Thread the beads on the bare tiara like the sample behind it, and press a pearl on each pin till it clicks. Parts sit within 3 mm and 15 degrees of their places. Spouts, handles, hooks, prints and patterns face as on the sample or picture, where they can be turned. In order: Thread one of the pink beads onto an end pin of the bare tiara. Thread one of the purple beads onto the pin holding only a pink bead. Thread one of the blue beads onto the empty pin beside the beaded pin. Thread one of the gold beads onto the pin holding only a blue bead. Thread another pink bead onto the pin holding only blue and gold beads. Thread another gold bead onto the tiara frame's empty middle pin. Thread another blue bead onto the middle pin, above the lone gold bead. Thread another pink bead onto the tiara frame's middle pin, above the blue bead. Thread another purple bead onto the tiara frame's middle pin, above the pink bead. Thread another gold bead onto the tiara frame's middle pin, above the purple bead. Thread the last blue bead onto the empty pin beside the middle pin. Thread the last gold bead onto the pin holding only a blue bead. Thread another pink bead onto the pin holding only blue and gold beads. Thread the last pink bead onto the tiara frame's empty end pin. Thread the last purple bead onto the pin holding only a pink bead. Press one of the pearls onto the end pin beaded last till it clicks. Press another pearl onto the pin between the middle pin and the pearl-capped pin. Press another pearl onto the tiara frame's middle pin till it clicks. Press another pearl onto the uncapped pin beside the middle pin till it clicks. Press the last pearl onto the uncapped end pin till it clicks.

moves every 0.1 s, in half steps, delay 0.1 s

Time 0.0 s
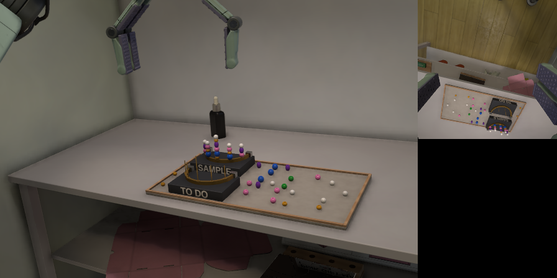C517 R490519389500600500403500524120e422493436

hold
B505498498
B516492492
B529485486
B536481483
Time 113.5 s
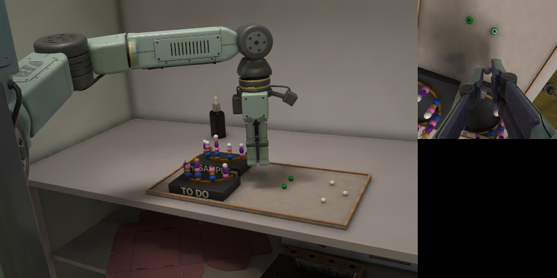C517 R517580476501600501490501400011e429521457

R403484485499480501500
R410496484497480500500
R420502486497482500500
R444506491499488501500
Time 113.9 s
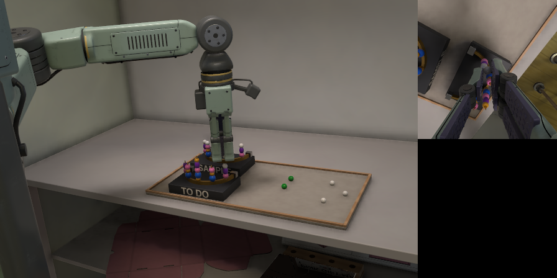C517 R500578473501600500503500400011e414518455

R469508496499494501500
R489510497
R497510500e499510501
R500510500e503514503
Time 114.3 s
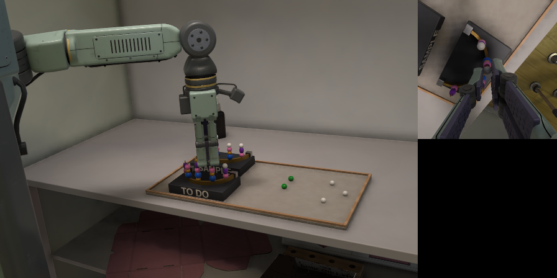C517 R494580472500600500507500400011e406519453

R500512500e499510501
hold
hold
hold
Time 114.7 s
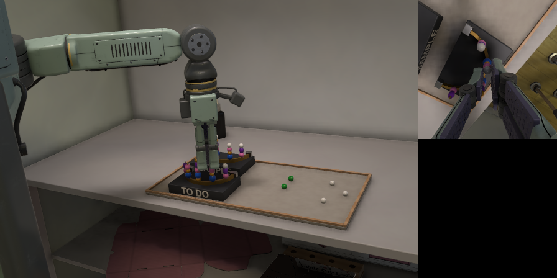C517 R494581472500600500507500400011e406521454

R500502500500500500495
R500504500
R500508500
R500512500
R500516500
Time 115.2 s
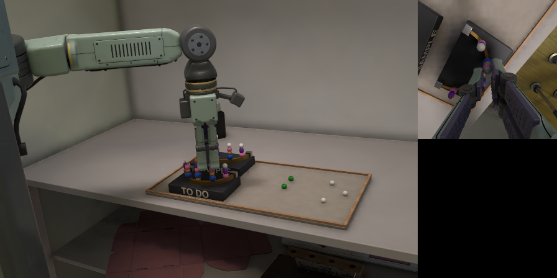C517 R494581472501600500507500400010e406521454

R500518500
R500518500
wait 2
R500512500
R500506500
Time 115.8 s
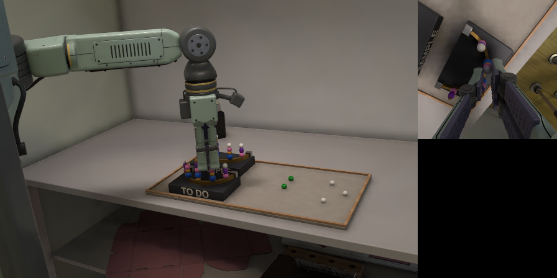C517 R494582472501600500507500400010e406521454

R500502500
R500498500
hold
hold
R500500500
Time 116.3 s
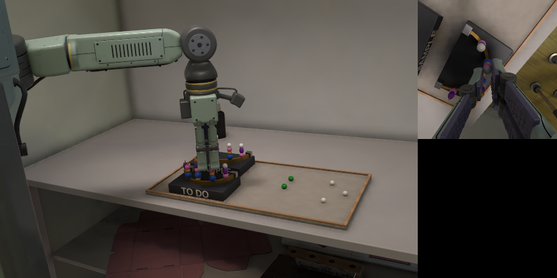C517 R494582472500600500507500400010e406521454

R500502500500500500510
R500502500500500500507
hold
hold
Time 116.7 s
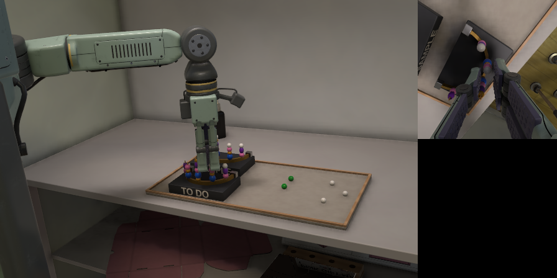C517 R494582472500600500507500400018e406521454

R500498500
R500488500
R501476499
R507476496500502500500
R519482494500506500500
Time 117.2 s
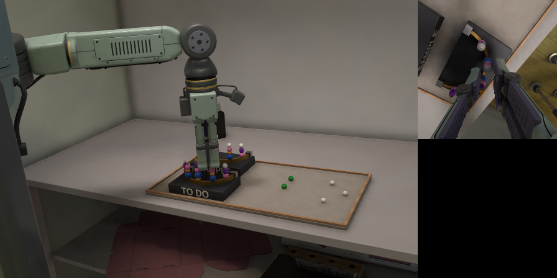C517 R494579472500600500507500400018e406519453

R546492485500512500500
R576498474500520500500
R602502464501528501500
R620502460501534501500
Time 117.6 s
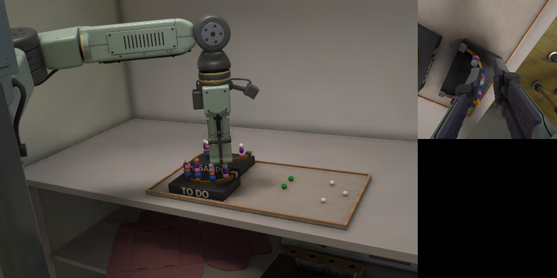C517 R504577469500600500498500400018e415518455

R633510456500538500500
R631522454500538497500
R621544458500534497500
R610562463501530499500
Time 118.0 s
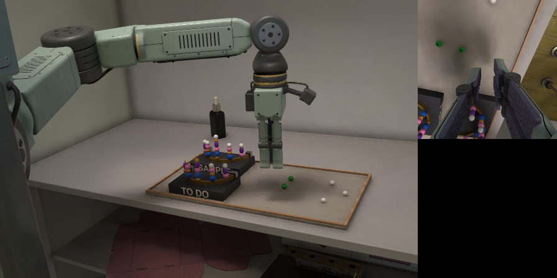C517 R530579460500600500472499404018e440520456

R581562473501522499500
R553548482501516499500
R526526493
hold
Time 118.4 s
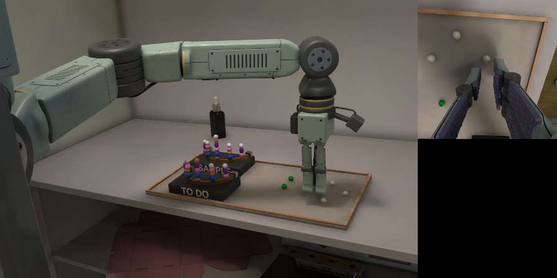C517 R548591454499600500456500410018e459527453

R500502500
hold
hold
R499502501
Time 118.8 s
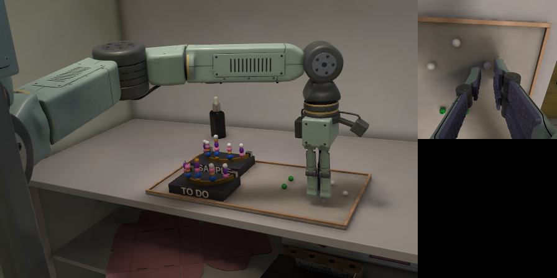C517 R550592454500600500455500411018e459527452

R499504501
R499510501
R500514500
R500518500
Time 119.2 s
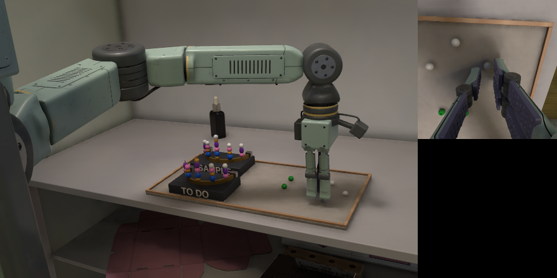C517 R549593454500600500455500411018e459528453

R500520500
R500514500
R500508500500500500492
hold
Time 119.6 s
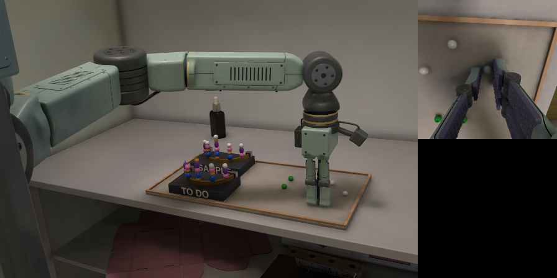C517 R549597454500600500455500411018e459530453

hold
hold
R499498501500500500497
R486484505
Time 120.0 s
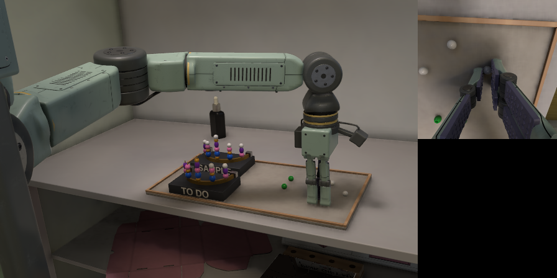C517 R549597454500600500455500411010e459530453

R468464510
R445438520
R422422527
R399416534
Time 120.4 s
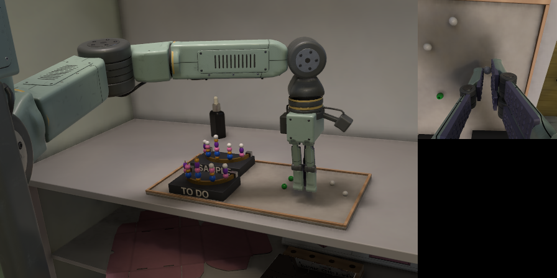C517 R541588457500600501455501411010e453526454

R385424539e388470510
R376448542e382482504
R373470544
R379488542
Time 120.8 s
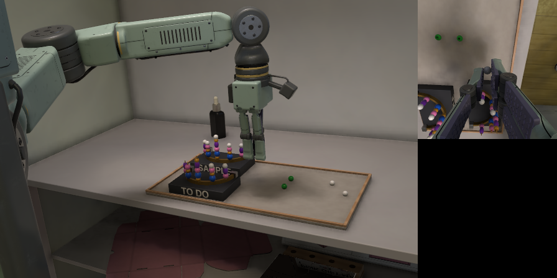C517 R513573466501600501455501411010e423518456

R385496539
R401502533
R416502530499500501500
R444504518
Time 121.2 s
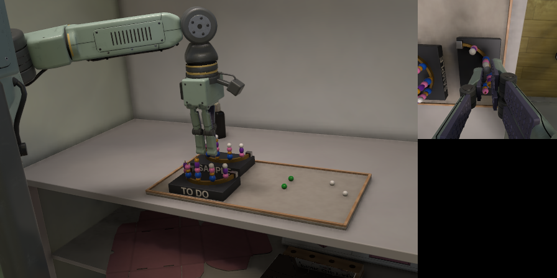C517 R493573473501600501455501411010e407518453

R467508511
R486510505
R494510503
R500510500
